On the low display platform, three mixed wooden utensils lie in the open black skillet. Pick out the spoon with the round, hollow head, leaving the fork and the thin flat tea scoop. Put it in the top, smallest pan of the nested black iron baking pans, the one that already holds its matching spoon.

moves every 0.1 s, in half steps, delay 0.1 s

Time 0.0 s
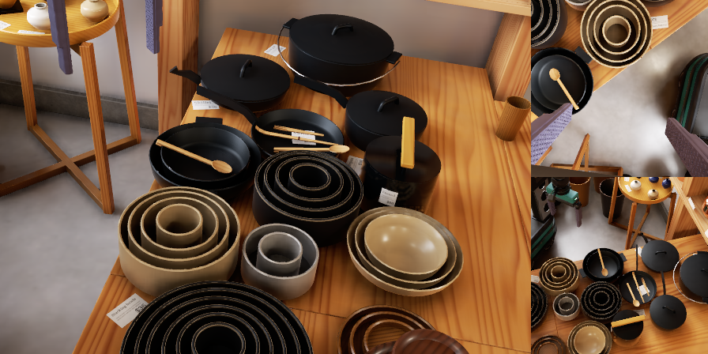C540 R456623460500600500419500441128e435559447

hold
R510506506499498498500
R524514517498496496480
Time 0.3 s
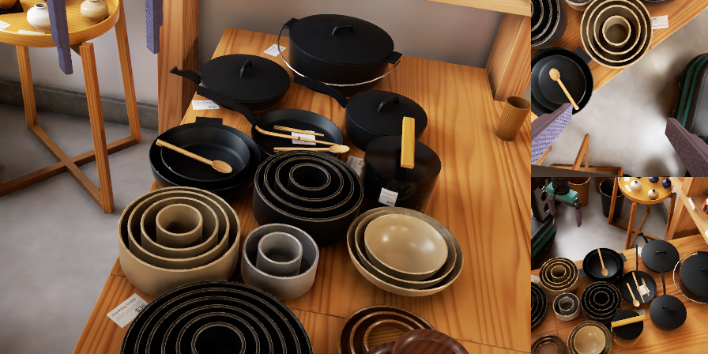C540 R456623460500600500419500441128e435559447

R545526530497492495500
R566536544494486489460
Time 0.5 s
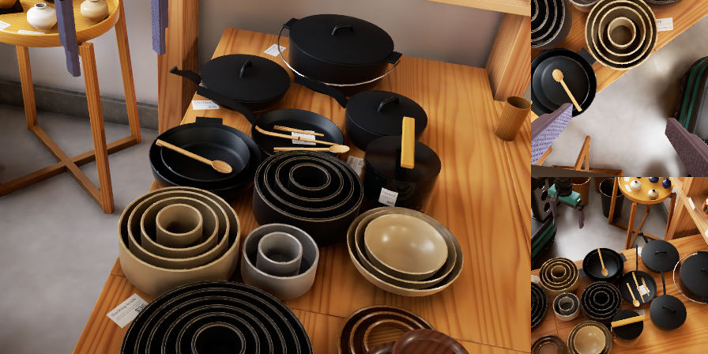C540 R459625462502600499420501440128e436560449

R581546552491480487460
R588550556489474483460
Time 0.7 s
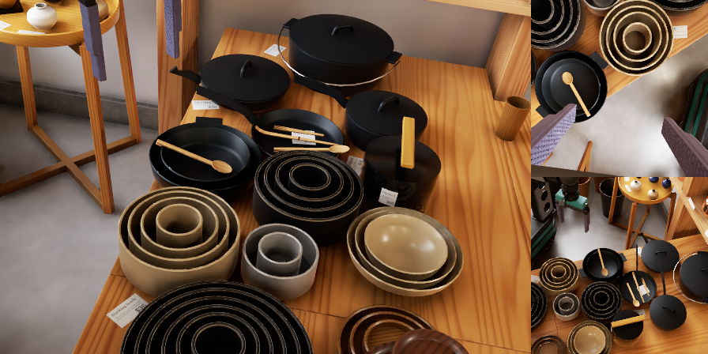C540 R466629467506600497424502435107e441563454

R590552556490472481470
R590552556489470479460
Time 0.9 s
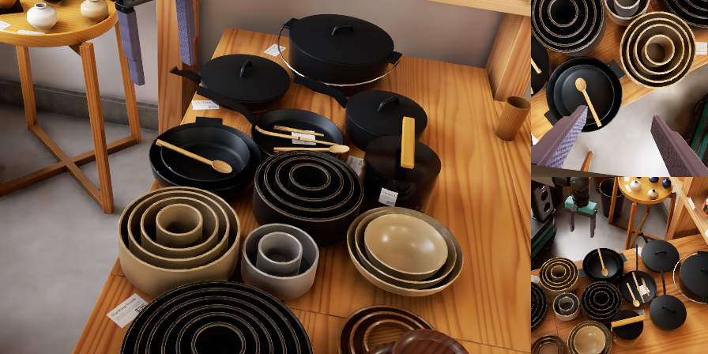C540 R476635473512599493431503428088e446568462

R590552555488470477460
R585552555488468477479
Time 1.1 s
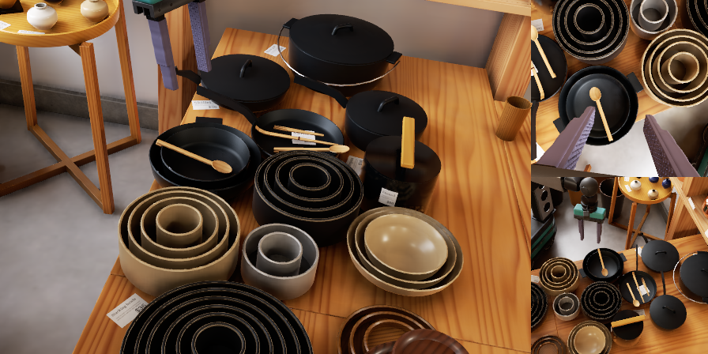C540 R485640479520598491439505421056e450573469

R584552553488468477500
R586552552488468477500
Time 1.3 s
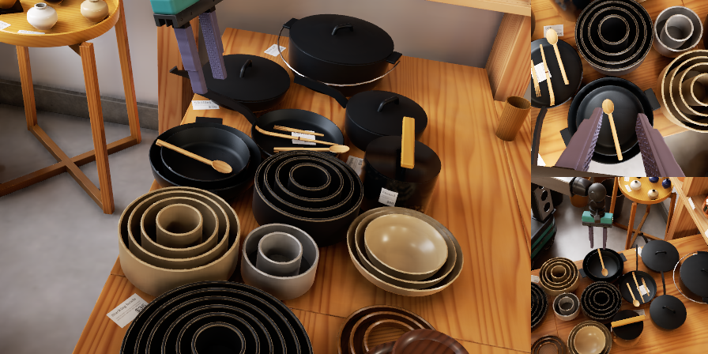C540 R492645483527596489447505416046e454579476

R586556552488470477500
R586560552489470479500
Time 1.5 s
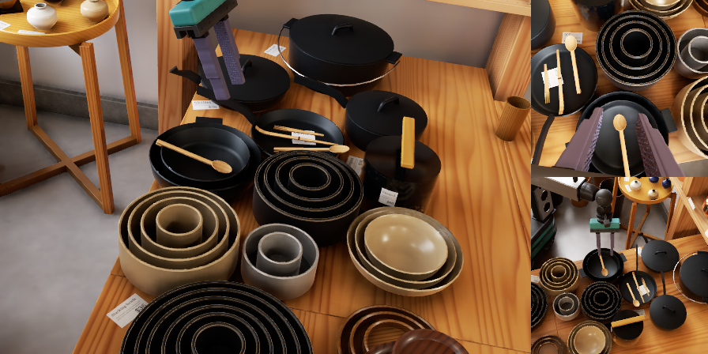C540 R501650489535593488457505410046e457586481

R586562552489470479500
R583564551492472480500
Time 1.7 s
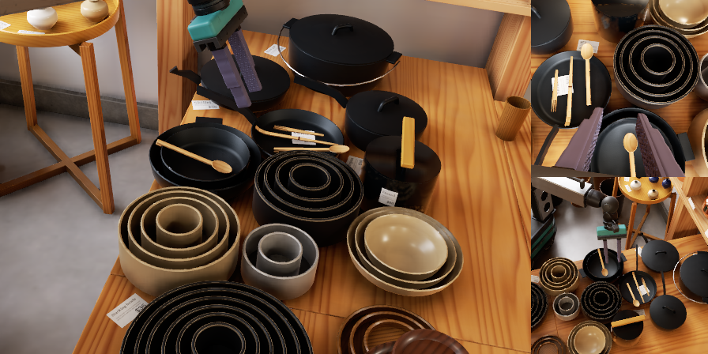C540 R512658496545589489470503405046e460593487

R580566549493478483500
R572566543494482488500
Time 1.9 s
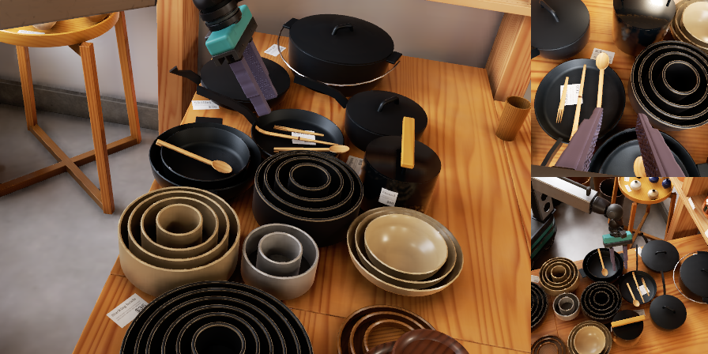C540 R521665501552585491479502402046e464601491

R559556535495488491500
R542542523
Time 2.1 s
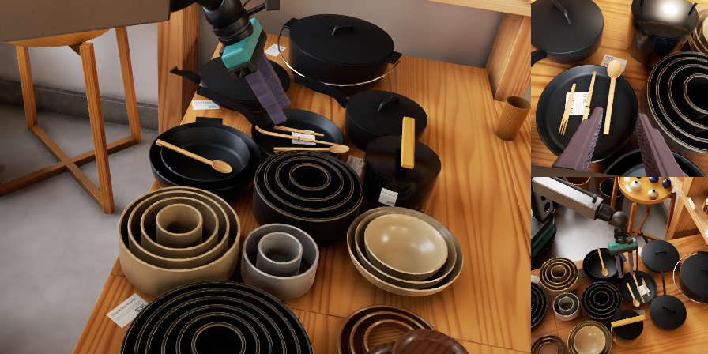C540 R528672506555583491485500401046e469609495

R523526513
hold
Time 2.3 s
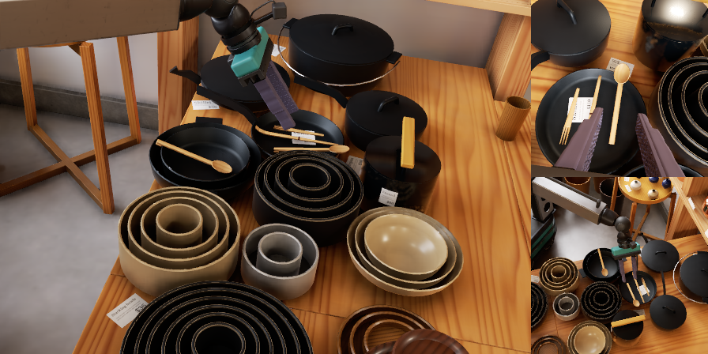C540 R532676508557582492486499401046e473614498

hold
hold
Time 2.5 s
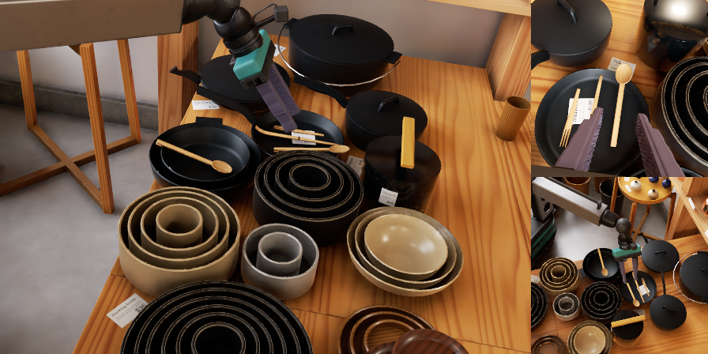C540 R532677508557582492486500401046e474616498

hold
R511514499500500500480
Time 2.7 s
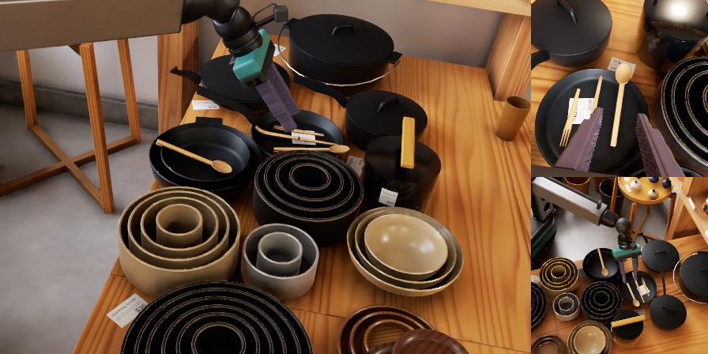C540 R532677508557582492486500401046e474616498

R521530498
R534550496501500497500
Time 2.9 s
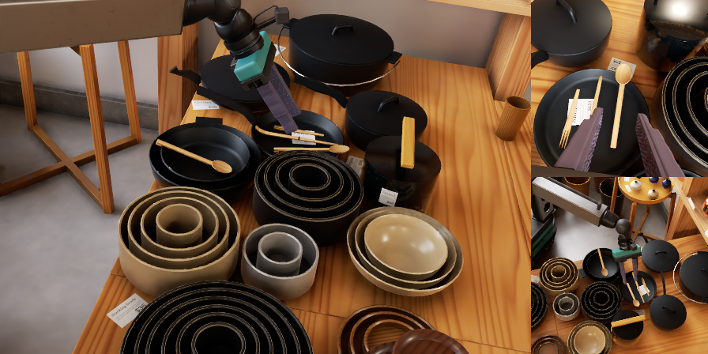C540 R534679508557582492486500401046e474616498

R540560495
R539558493501502497500
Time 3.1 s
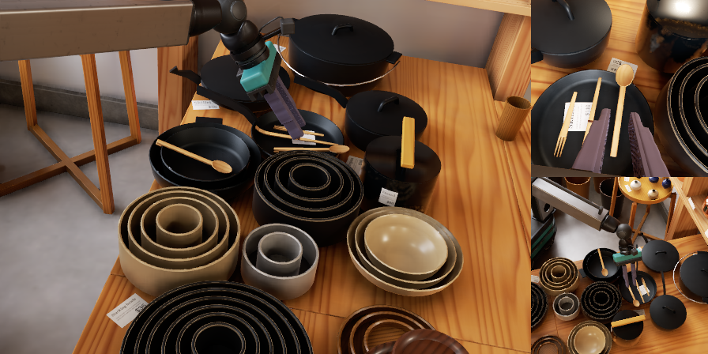C540 R536682508557582492486500401026e477621498

R531542495
R521530498500500500500
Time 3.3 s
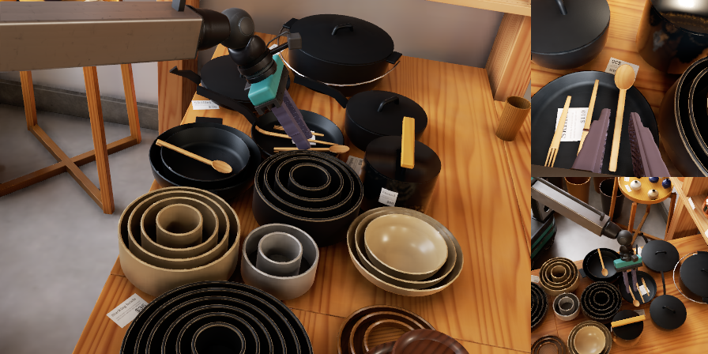C540 R541690507558581492485500401026e481627498

R515520499
R508512498
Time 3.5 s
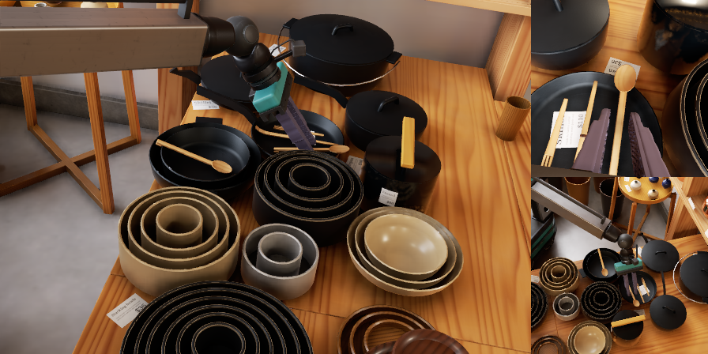C540 R543693507558581492485500401026e483630498

R502504499
hold
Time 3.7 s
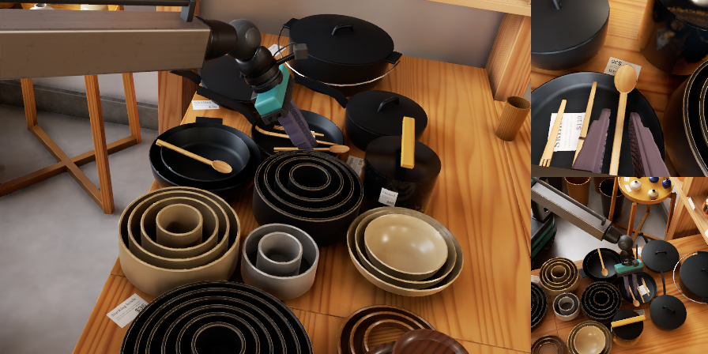C540 R544694507558581492485500401026e484631498

R500498500500500500474
hold
R500500500
hold
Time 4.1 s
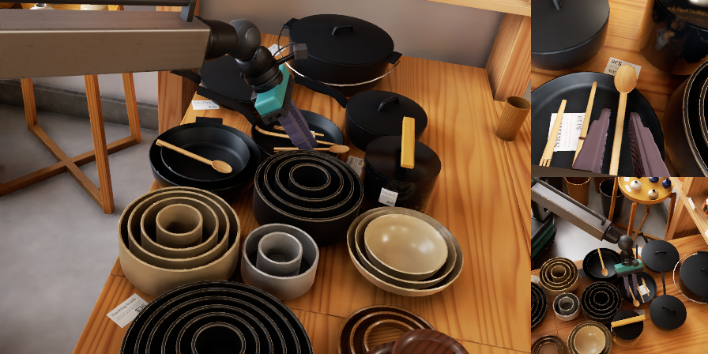C540 R544694507558581492485500401026e484631498

hold
hold
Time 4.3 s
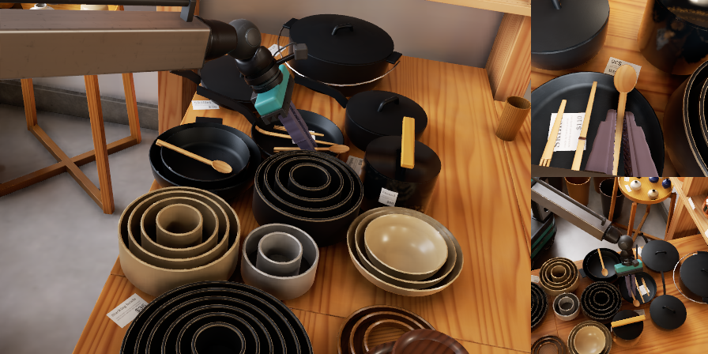C540 R544694507558581492485500401009e484631498

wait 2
R497486499
R495470498
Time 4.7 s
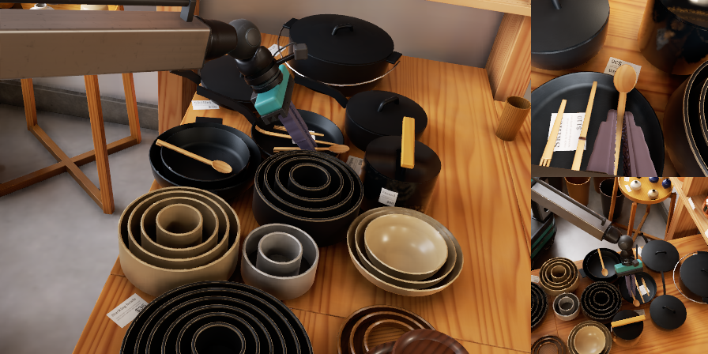C540 R544694507558581492485500401009e484631498

R490450498
R486434498500500504500
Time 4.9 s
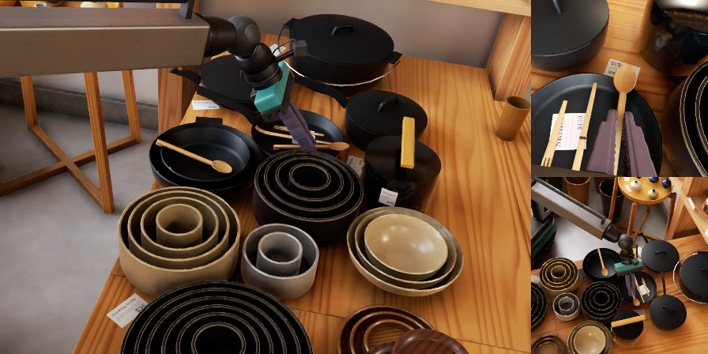C540 R543691507558581492485500401009e484629497

R471418497502500512500
R454412495503500519500
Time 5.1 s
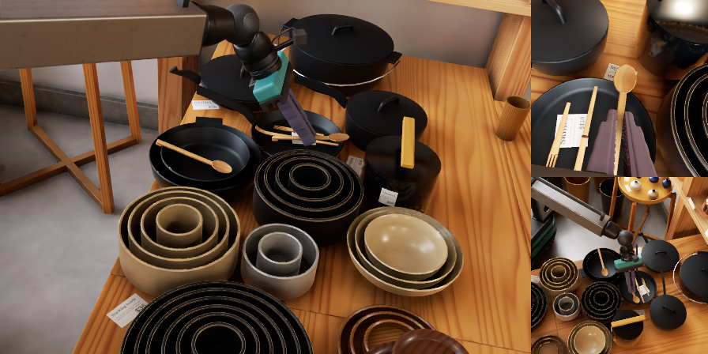C540 R542685506557582492486500401009e483623497

R430426491504500525500
R409448489504502529500
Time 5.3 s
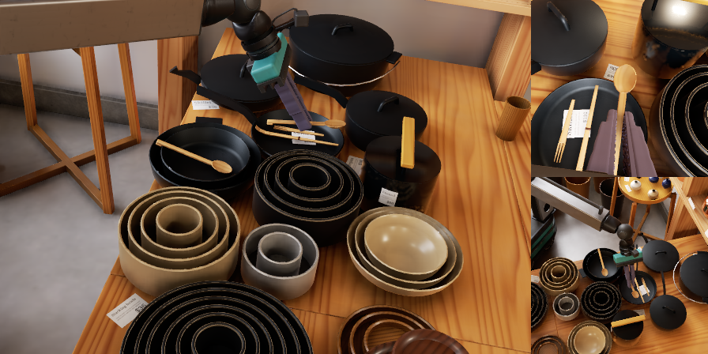C540 R539678506553584493486501401009e482612496

R392476489503502532500
R385496488503500532500
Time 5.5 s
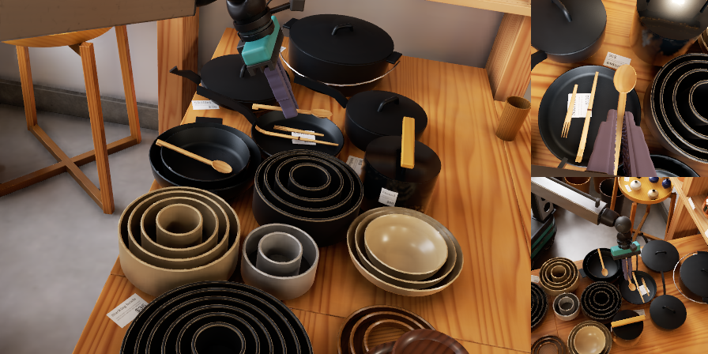C540 R528669505543590494485501401009e479604494

R383508487503500532500
R383510487505500531500
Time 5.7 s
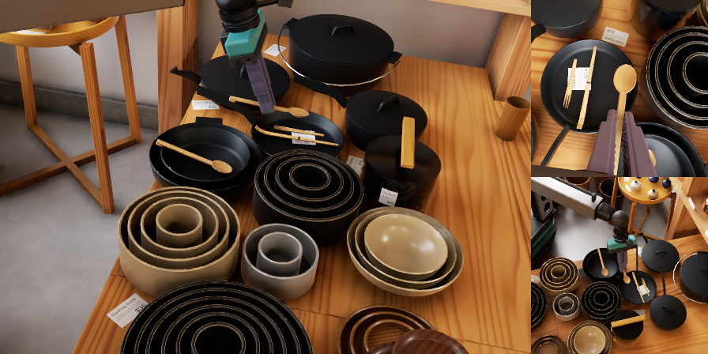C540 R517668504532594495485500401009e474601492

R390510488503502528500
R403508487503502523500
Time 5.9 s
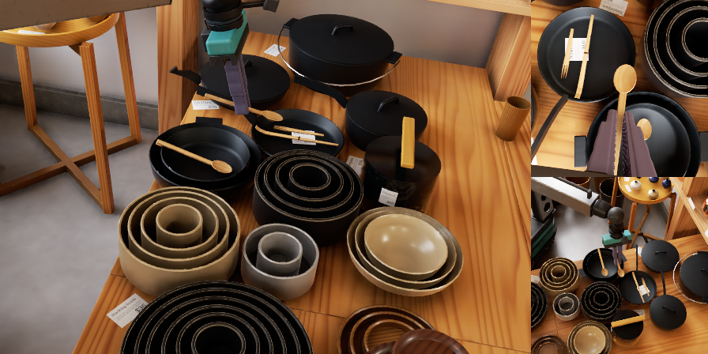C540 R504669502522598497485500401009e469599489

R426506492502500517500
R451504492
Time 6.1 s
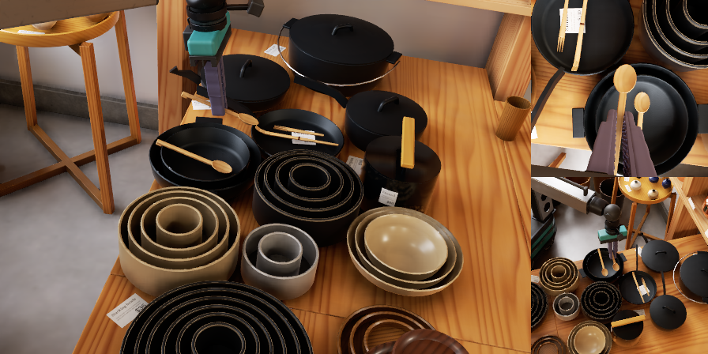C540 R494670501514599498484500401009e464599487

R476502497500500504500
hold
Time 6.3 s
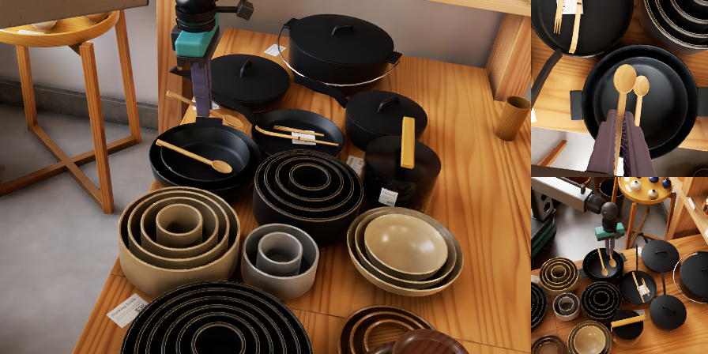C540 R488670500510599498485500401009e461599486

R500500500
hold
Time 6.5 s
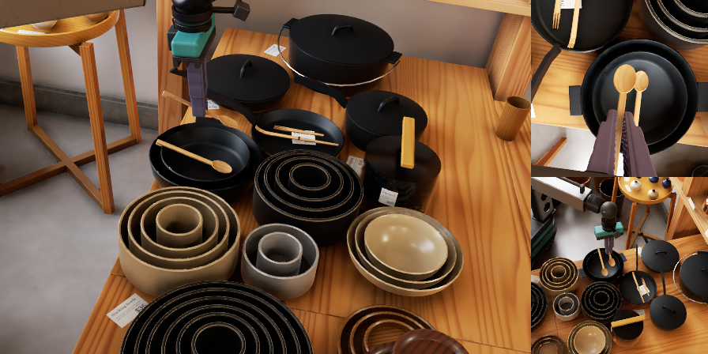C540 R487671500509600498485500401009e461599486

hold
R502520499
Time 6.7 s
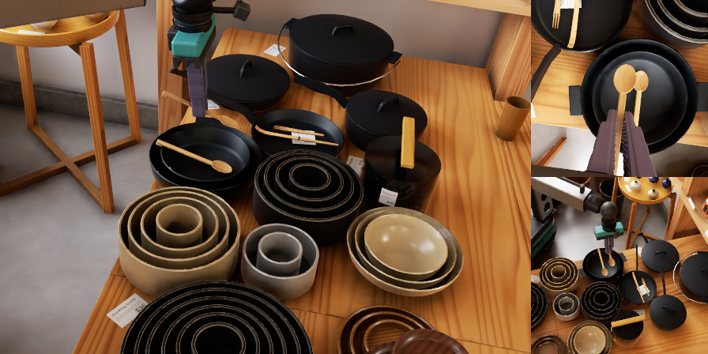C540 R487671500509600498485500401009e461599486

R502540499501500497500
R503564501500500496500
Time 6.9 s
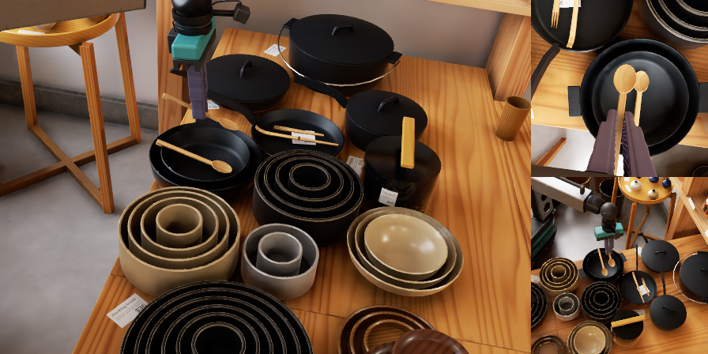C540 R487672500509600498485500401009e461600485

R501576502499500494500
R500572500
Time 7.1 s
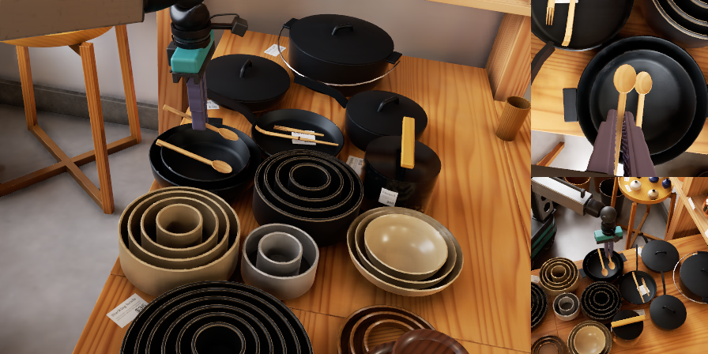C540 R487680500511599498484500401009e460606485

R500554500
R500536500
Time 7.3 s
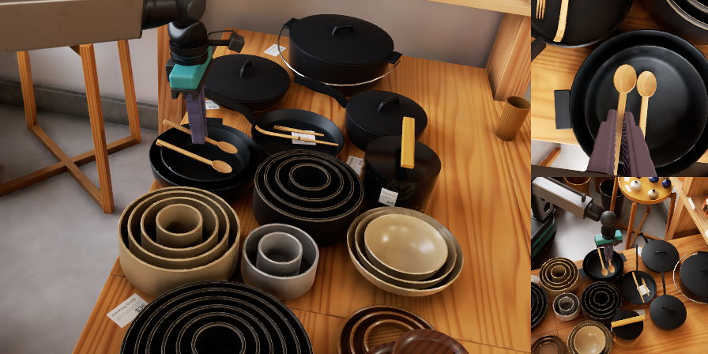C540 R487688500513599498484500401009e459613486

R500526500500500500513
hold
